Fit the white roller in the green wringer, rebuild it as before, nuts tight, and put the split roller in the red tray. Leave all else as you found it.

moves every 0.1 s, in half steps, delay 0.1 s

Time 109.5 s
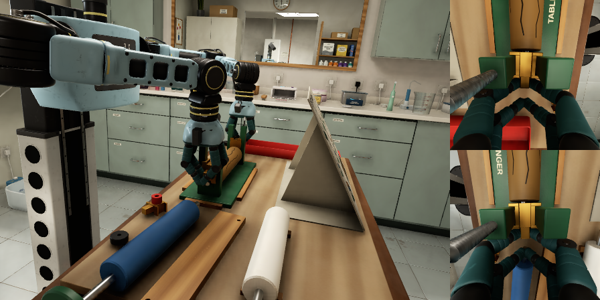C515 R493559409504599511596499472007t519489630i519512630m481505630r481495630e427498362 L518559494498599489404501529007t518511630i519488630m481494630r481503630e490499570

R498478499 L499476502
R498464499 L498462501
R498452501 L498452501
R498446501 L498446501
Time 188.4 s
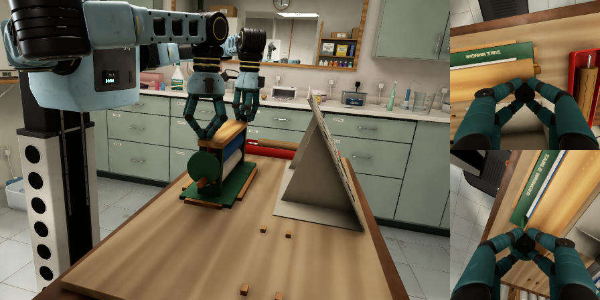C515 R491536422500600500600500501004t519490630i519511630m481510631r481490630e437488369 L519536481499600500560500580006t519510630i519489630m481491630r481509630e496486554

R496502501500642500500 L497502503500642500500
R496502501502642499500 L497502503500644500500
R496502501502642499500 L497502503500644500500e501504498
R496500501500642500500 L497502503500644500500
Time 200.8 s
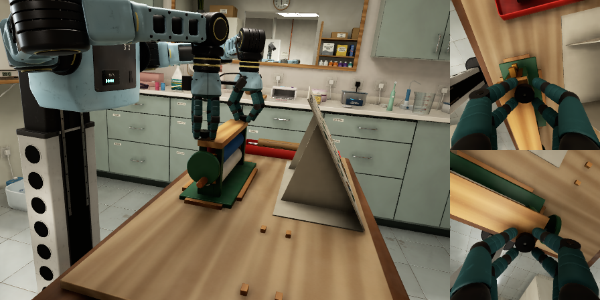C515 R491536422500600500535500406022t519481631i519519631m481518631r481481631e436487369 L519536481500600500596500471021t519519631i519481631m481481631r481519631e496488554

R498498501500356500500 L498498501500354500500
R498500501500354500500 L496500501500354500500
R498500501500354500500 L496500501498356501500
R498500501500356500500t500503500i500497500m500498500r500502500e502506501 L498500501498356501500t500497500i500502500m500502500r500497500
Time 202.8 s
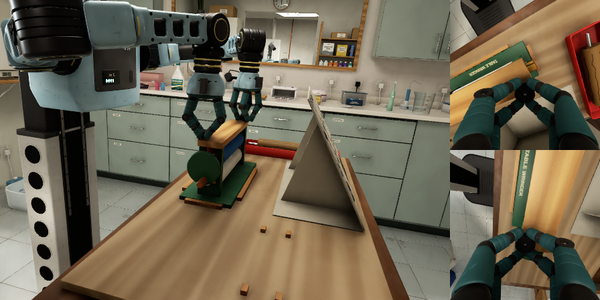C515 R491537422500600500598501480002t519491629i519509630m481510629r481492629e436488369 L519536481500600500576500565005t519509630i519488630m481491629r481508629e496486554

R496496501500644500500 L499496502499644498500t500493497i500513494m500509496r500489495e501504498
R496496501500644500500 L497498503499644498500
R496496501500644500500e498488501 L497498503500644500500
R496496501500646500500 L497498503500644500500
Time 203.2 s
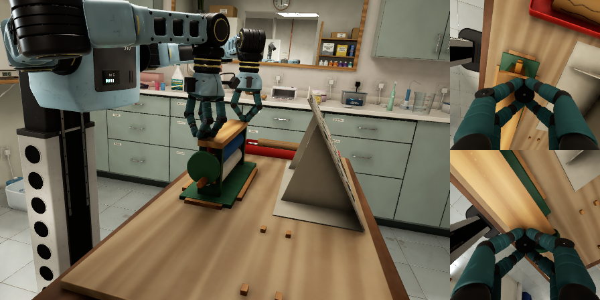C515 R491537422500600501552501414002t519490629i519509629m481509629r481492629e436488369 L519536481500600500599500488002t519507629i519489630m481492629r481508629e496488555

R496496501500646500500 L499498502500644500500
R496496501500646500500 L499496502499644498500
R496496501500644500500e501488502 L499496502499644498500e499500498
R496496501500644500500 L499498502499644498500
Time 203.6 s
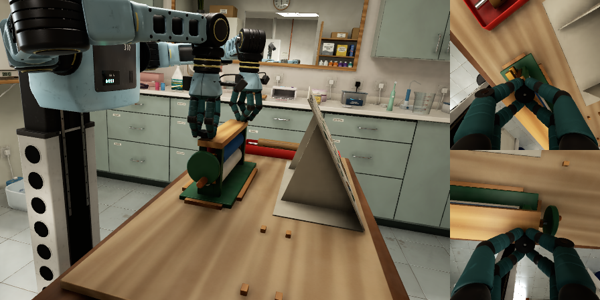C515 R491537422500600501471501404002t519490629i519509629m481509629r481492629e436486369 L519537481500600500558500418002t520507629i519489630m481492629r481508629e496489554

R496496501500644500500 L499498502500644500500
R496496501501646502500 L499498502500644500500
R498496501501646502500 L501496502499644498500
R498496501501646502500e501486504 L501498502499644498500
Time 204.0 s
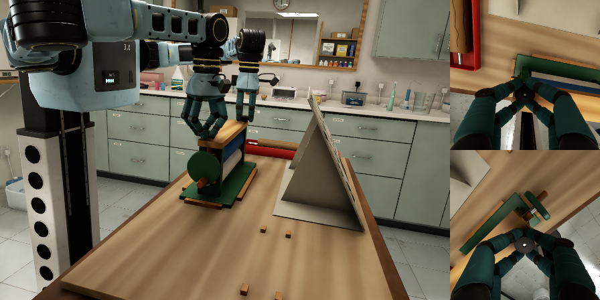C515 R491537422500600501410501456002t519490629i519508629m481508629r481492629e436485369 L519537481499600500479500402002t520507629i519490630m481493629r481508629e496489554

R498496501498644501500 L501498502499644498500
R498498501498644501500 L501498502500644500500
R496496501500644500500t500507498i500490496m500490496r500509496 L500496500500644500500
R496496501501644502500 L498496501500644500500
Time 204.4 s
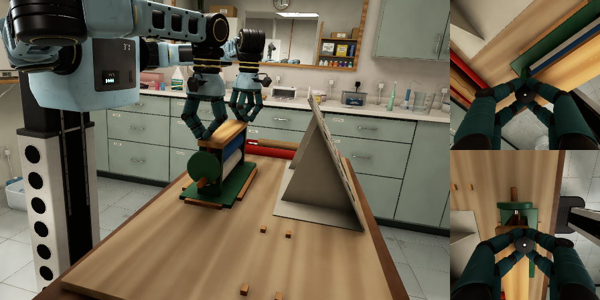C515 R491537422500600500407500537002t519490629i519508629m481508629r481492629e436483369 L519537482500600500414500450001t520507629i519490630m481493629r481508629e496491554

R496496501501644502500 L498498501499644498500e500500500
R498498499501644502500 L498498501499644498500
R496498499500644500500t499507497i500490495m500490495r500511495e499484504 L498498501500646500500
R496498499500644500500 L498498501500646500500
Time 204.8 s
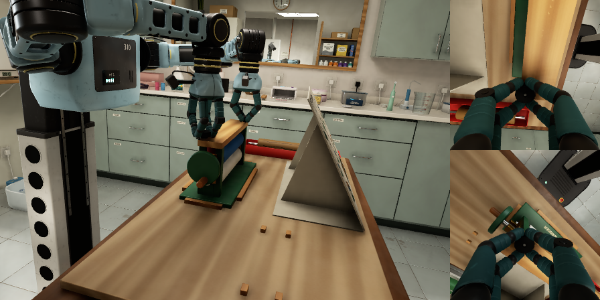C515 R491537422500600500465500594000t520492629i519508630m481508629r481492629e435481369 L519537482500600500404500530001t520507629i519490630m481493629r481508629e496491554

R496498499500632500500t499506498m500490496r500510496 L498498501500632500500i500512495r500490496
R496498501500594500500t499501499i500496498m500496498r500504498 L498496501500594500500t499499499i500506498m500502499r500496498
R496498501500552500500t499493501i500505500m500505500r500494501 L498496501500552500500t499507501i500497500m500493501r500506501
R496498501500522500500t499489502i500510502m500510502r500489502 L498498501500522500500t499511502i500492501m500488503r500511502
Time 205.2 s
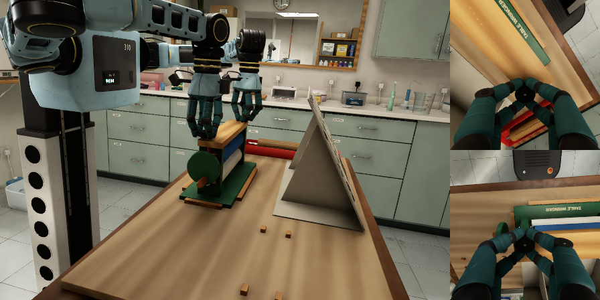C515 R491537422500600500541500591000t519492629i519508630m481509630r481492629e435479370 L519537481500600500454500589003t520508630i519489630m481493629r481508629e497492554

Rt499489502i500511502m500510502r500489502 Lt499511502i500492501m500487503r500511502
Rt500491502i500511502m500510502r500489502 Lt499509501i500492501m500489502r500511501
Rt500497500i500506500m500509501r500495501 Lt499503500m500496500r500505500
Ri500501500m500504500r500499500 Li500499500r500501500
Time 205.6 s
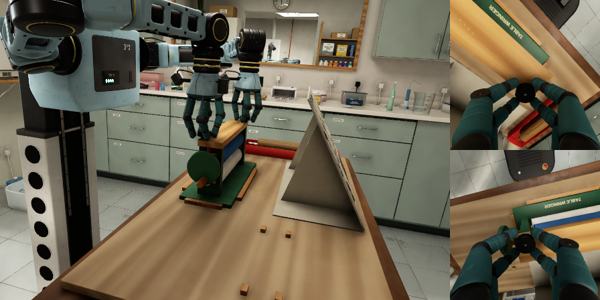C515 R491537422500600500547500588022t518480631i519519631m481518631r481481631e435479370 L519537481500600500459500591022t519520631i519481631m481481631r481519631e497492554

R498498501500498500500t500501500m500499500 L498498501t500498500m500501500
R498498501500466500500t500501500 L498498501500466500500m500501500
R498498501500422500500 L496498501500422500500
R498498501500384500500 L496498501500382500500
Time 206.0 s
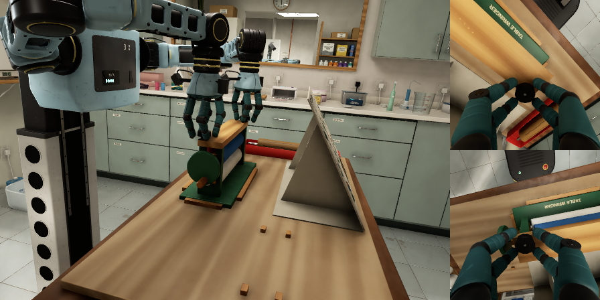C515 R491537422500600500543500590022t519481631i519519631m481520631r481481631e435479370 L519537481500600500456500590022t518519631i519481631m481481631r481519631e497492554

R498498501500364500500e502508499 L498498501500364500500e501490498
R498498501500358500500 L498498501500358500500
R498498501499356498500 L498498501499356498500
R498498501499354498500 L499498502500356500500
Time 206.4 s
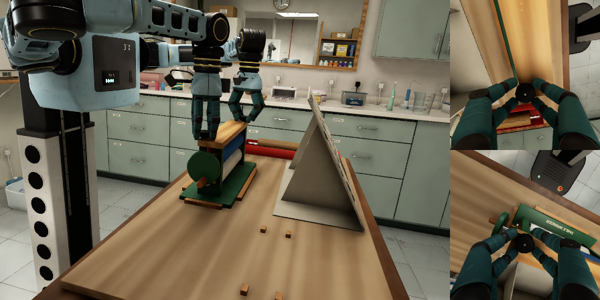C515 R491536422500600500473500596021t519481631i519519631m481519631r481481631e435481369 L519536481500600500408500538021t518518631i519481631m481481631r481519631e496491554

R498500501499354498500 L498498501500356500500
R498500501500356500500 L498498501500354500500
R498498501500356500500e502506499 L498498501500354500500
R498498501500356500500 L498498501499354498500
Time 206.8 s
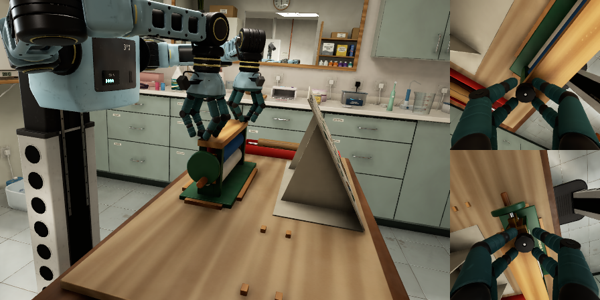C515 R491536422500600500411500545021t519481631i519519631m481519631r481481631e436483369 L519536481500600500409500458021t518518631i519481631m481481631r481519631e496490554

R498498501499354498500 L498498501499356498500
R498498501499356498500 L496498501499356498500e499490498
R498498501499356498500 L498498501500356500500
R498498501500356500500 L498498501500356500500
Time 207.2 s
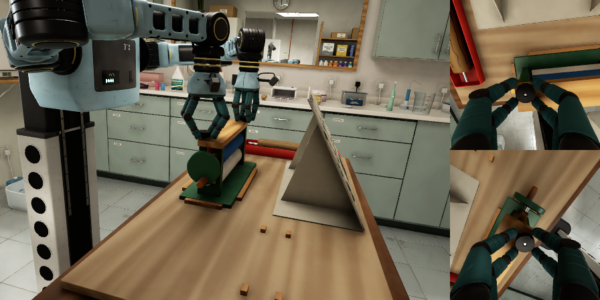C515 R491536422500600500407500464021t519481631i519519631m481519631r481481631e436484369 L519536481501600500471500404021t518518631i519481631m481481631r481519631e496490554

R498498501500354500500e502508499 L498498501500356500500
R498500501500354500500 L498498501500354500500
R498500501499356498500 L496500501498354501500
R498500501499356498500 L496500501498354501500
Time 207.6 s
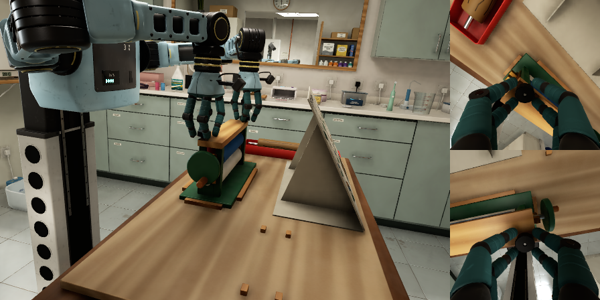C515 R491536422499600500464500407021t519481631i519519631m481519631r481481631e436486369 L519536481500600500551500414021t518518631i519481631m481481631r481519631e496488554

R498498501500356500500e502502501 L498500501500356500500
R498498501500356500500 L498498501500356500500
R498498501500356500500 L498498501500356500500
R498500501500354500500 L498498501500356500500e498488501
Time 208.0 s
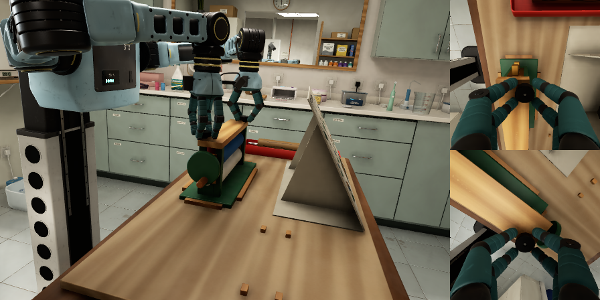C515 R491536422500600500545500411021t519481631i519519631m481519631r481481631e436487369 L519536481500600500598500480021t518518631i519481631m481481631r481519631e496488554

R498500501500354500500 L498498501500356500500
R498500501500354500500 L498498501500354500500
R498500501500356500500t500503500i500497500m500497500r500502500 L498500501500354500500t500497500i500502500m500502500r500498500
R496498501500356500500t500505500i500494500m500494500r500505500 L498500501499354498500t500494500i500505500m500505500r500495500
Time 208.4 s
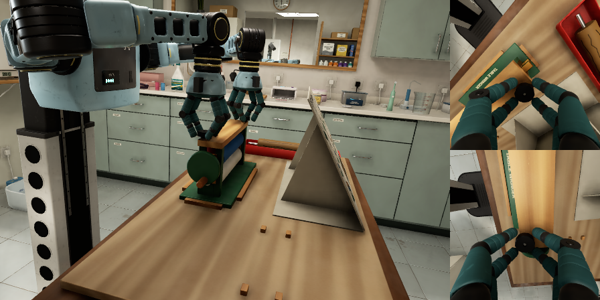C515 R491536422500600500596500474021t519481631i519519631m481519631r481481631e437488369 L519536481500600500580500559021t518518631i519481631m481481631r481519631e496486554

R498498501500358500500t500505500e499506498 L498500501499358498500
R498498501500388500500t500505500i500494500m500494500r500505500 L498498501498390499500t500494500i500505500m500505500r500495500
R498500501500434500500t500505500i500495500m500499500r500505500 L498498501498434501500i500505500m500505500r500495500
R498500501500472500500t500502500i500499500m500499500r500503500 Lt500499500i500501500m500501500r500499500
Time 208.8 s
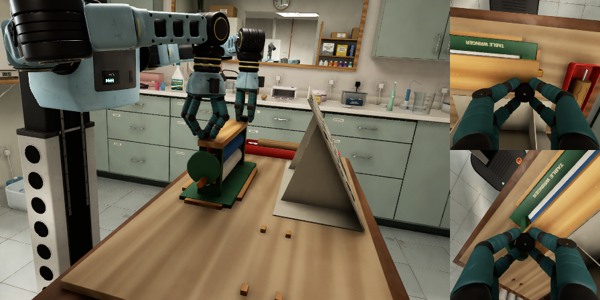C515 R491536422500600500587500550011t519486631i519513631m481513631r481485631e437489369 L519536481501600501514499599011t518513631i519485631m481486631r481514631e496485554

Rt500503498i500494497m500494497r500505498 Lt500496498i500505498m500505498r500495498
Rt500506497i500488495m500487495r500509496 Lt500493497i500509496m500509496r500491496
Rt500508496i500485493m500484493r500513494 Lt500493497
R498498501500514500500m500486494 L498498501500514500500t500493497i500509497m500509497r500492497
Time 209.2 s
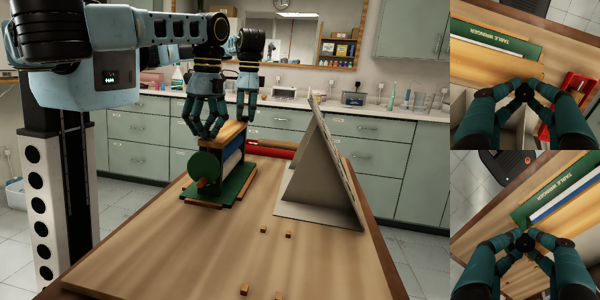C515 R491536422500600500580500560006t519489630i519511631m481511631r481488630e437490369 L519536482500600500502500600007t519511631i519488631m481488631r481511630e496485554

R496498501500556500500t500505498i500491496m500491496r500508496 L498498501500554500500t500492497i500510496m500510496r500491497
R496498501500598500500t500504498i500492496m500492496r500507497 L498498501500598500500t500493497i500509496m500508497r500493497
R496498501500628500500e501490502 L498498501500628500500t500494498i500510496r500492497
R496498501500640500500t500505498i500491496m500491496r500508497 L496498501501640498500t500494497i500511495m500508496r500491496
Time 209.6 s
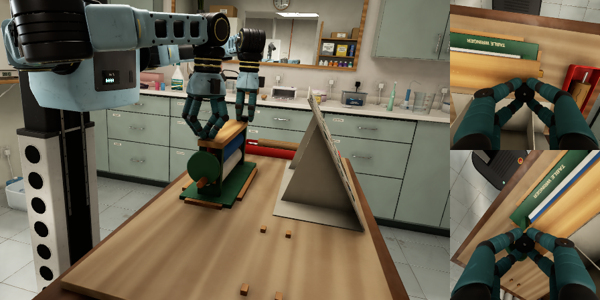C515 R491536422500600500592500539005t519489630i519510630m481510630r481489630e437490369 L519536481500600500526500597006t519510630i519488631m481490630r481510630e496486554

R496498501500642500500i500490495m500489495r500509496 L496498501501642498500t499493497i500513495m500509496r500490496
R496498501500644500500t500507498i500488495m500487495r500511496 L496498501502644499500t499492496i500515494m500511495r500488495e500502500
R496498501500644500500t500507497r500511495 L499498502502644499500
R496498501500644500500 L499498502500644500500
